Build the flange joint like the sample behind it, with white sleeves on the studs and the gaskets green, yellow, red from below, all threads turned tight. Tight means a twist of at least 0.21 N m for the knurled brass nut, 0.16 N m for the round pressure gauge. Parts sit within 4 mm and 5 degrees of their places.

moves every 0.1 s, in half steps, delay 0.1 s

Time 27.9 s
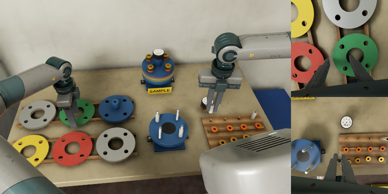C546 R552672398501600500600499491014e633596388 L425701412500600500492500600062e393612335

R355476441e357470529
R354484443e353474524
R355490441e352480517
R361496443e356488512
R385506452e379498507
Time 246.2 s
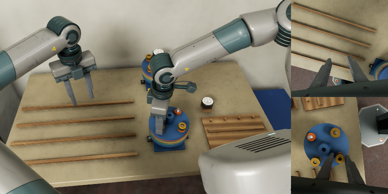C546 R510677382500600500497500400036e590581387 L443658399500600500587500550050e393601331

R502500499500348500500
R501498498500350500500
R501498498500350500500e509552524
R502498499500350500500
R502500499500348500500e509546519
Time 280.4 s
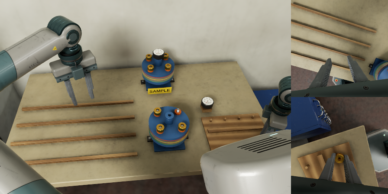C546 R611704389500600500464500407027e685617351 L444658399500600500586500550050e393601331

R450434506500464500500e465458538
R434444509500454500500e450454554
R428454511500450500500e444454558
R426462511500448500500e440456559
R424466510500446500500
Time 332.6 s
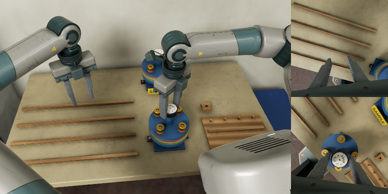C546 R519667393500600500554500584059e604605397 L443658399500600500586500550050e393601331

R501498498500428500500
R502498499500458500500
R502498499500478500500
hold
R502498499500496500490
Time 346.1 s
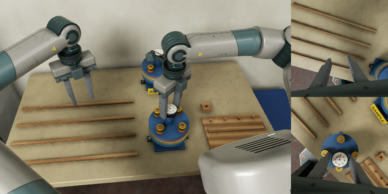C546 R519667393500600500556500583059e604605397 L443658399500600500587500550050e393601331

R501498498502394501486
R502500499502428501500
R503498497502456501500
hold
hold
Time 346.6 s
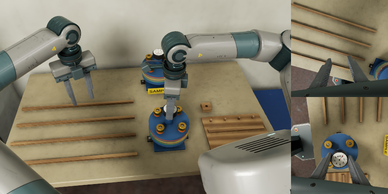C546 R519667393500600500509500600051e603608398 L443658399500600500587500550050e393601331

R502498499500498500490
hold
hold
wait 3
R502498499502544501500
R502498499500588500500e499482496
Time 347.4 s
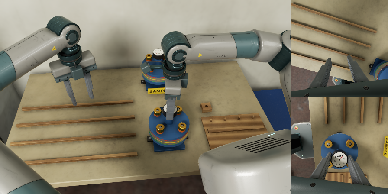C546 R519667393500600500509500600051e603608398 L443658399500600500586500550050e393601331

R502498499500626500500
R503498497500642500500
R503498497500648500500e501464490
R503498497500652500500
R503498497500652500500
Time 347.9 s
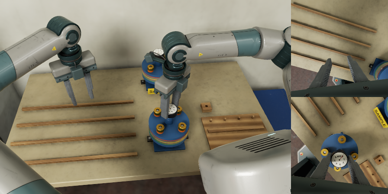C546 R519667393500600500578500562051e604602396 L443658399500600500587500550050e393601331

R501498496500654500500
R501498496500652500500e497464489
R501498496500652500500
R501498496500652500500
R501498496500652500500e495458484
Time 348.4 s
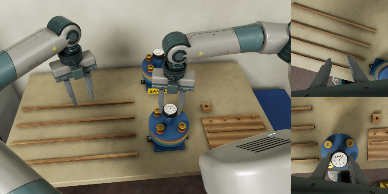C546 R519668393500600500595500468051e604595394 L443658399500600500587500550050e393601331

R499498496500652500500
R499498496500652500500
R499498498500652500500e491458483
R499498498500654500500
R499498498500654500500e488452478
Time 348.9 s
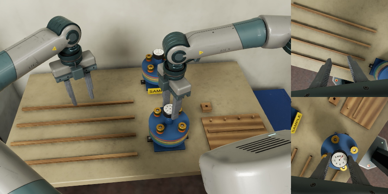C546 R519668393500600500525500403051e603587390 L443658399500600500587500550050e393601331

R499498498499652502500
R499498498499652502500
R498498499499652502500e483450474
R498498499499652502500
R498498499499652502500
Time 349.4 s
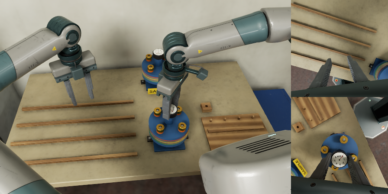C546 R519668392500600500432500427051e600577385 L443658399500600500587500550050e393601331

R498498499499652502500e475446465
R500498500500652500500
R500498500500654500500
R500498500502654501500
R500498500502654501500
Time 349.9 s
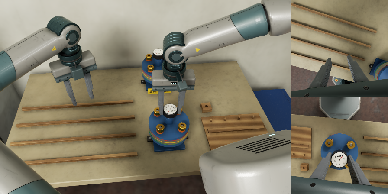C546 R519668392500600500402500518051e596566378 L443658399500600500586500550050e393601331

R502498501502648501500
R502498501502630501500
R502498501502598501510
R502498501502524501508
R502498499502450501500
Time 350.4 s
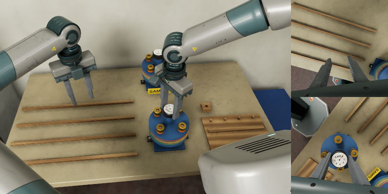C546 R519668393500600500449500586061e590558370 L443658399500600500586500550050e393601331

R503498497500392500500e528542540
R504500499500364500500
R502500499500354500500
R502498499500350500500
R502498499502350501500
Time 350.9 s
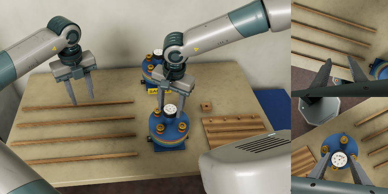C546 R519668392500600500406500533059e596567378 L443658399500600500587500550050e393601331

R502498499502348501500
R502498499500348500500e522560538
R502498499500348500500
R502498499500348500500
R502498499500350500500
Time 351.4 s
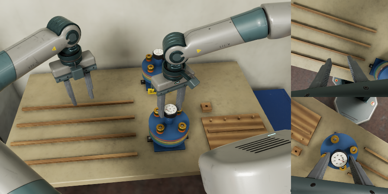C546 R519668392500600500421500439059e601578385 L443658399500600500587500550050e393601331

R502500499500350500500e511554531
R502500499500350500500
R502500499500348500500
R503498497500348500500e508552523
R502498499500348500500
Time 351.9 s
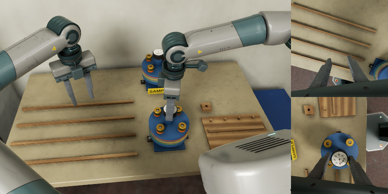C546 R519668393500600500508500400059e603587391 L443658399500600500587500550050e393601331

R502498499500348500500
R502500499500348500500e502548520
R502498499500348500500
R502498499500348500500
R503498497500348500500e500540515
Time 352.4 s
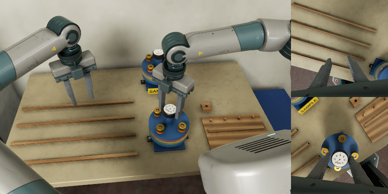C546 R519668393500600500588500452059e604596394 L443658399500600500587500550050e393601331

R502498499500348500500
R502500499500350500500
R501498498500350500500
R502500499500348500500e495538511
R502498499500348500500
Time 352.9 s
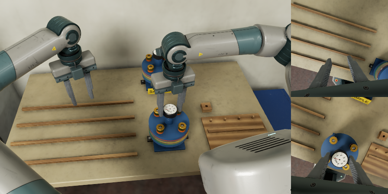C546 R519668393500600500588500547059e604604396 L443658399500600500587500550050e393601331

R503498497502352501500
R503498497502370501500
R503500497502394501485
R502498499500428500500e497514503
R501498498500456500500
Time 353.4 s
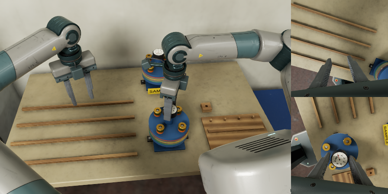C546 R519668393500600500521500598051e603609398 L443658399500600500587500550050e393601331

hold
hold
hold
R501500498500500500490
hold
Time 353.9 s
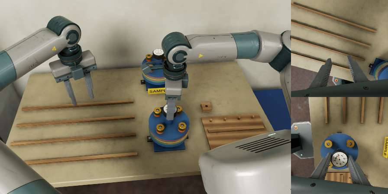C546 R519668393500600500507500600051e603609398 L443658399500600500587500550050e393601331

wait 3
R501500498500546500500
R501500498500594500500
R501500498500634500500e500474494
R501500498500652500500
R501500498500658500500
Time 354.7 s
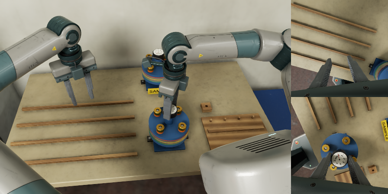C546 R519668393500600500558500582051e604605397 L443658399500600500587500550050e393601331

R501500498500660500500e501464490
R501500498500660500500
R501500498500660500500
R501500498499660502500e500462487
R501500498499660502500
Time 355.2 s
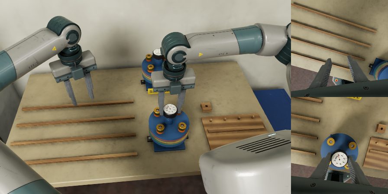C546 R519668393500600500600500491051e604598395 L443658399500600500587500550050e393601331

R501500498499660502500
R501500498499660502500e496458484
R501500498499660502500
R501500498499660502500
R501500498500660500500e491456481
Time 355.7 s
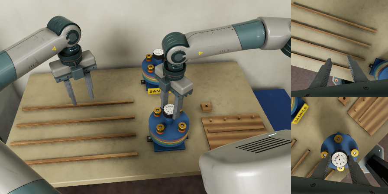C546 R519668393500600500542500409051e603590392 L443658399500600500587500550050e393601331

R501500498500660500500
R501500498500660500500
R501500498500660500500e487450475
R501500498500660500500
R501500498500660500500
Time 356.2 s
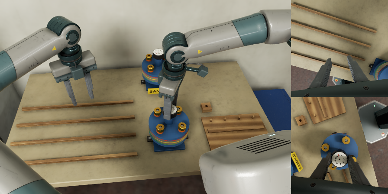C546 R519668393500600500443500418051e601580387 L443658399500600500587500550050e393601331

R501500498500660500500
R501500498500658500500e475444465
R501500498500658500500
R501500498500660500500
R501500498500660500500
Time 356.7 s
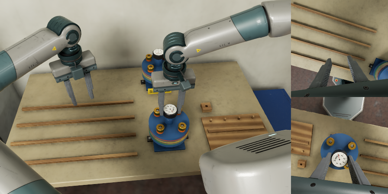C546 R519668392500600500400500508051e597569380 L443658399500600500587500550050e393601331

R501500498500656500500
R501500498500636500500
R501500498500610500500
R501500498500576500500
R501500498500548500500
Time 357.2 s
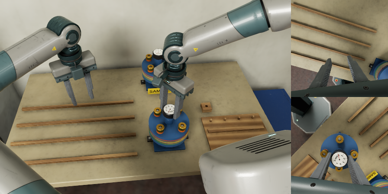C546 R519668393500600500440500580051e592560373 L443658399500600500587500550050e393601331

R501498498500526500500
hold
hold
hold
hold
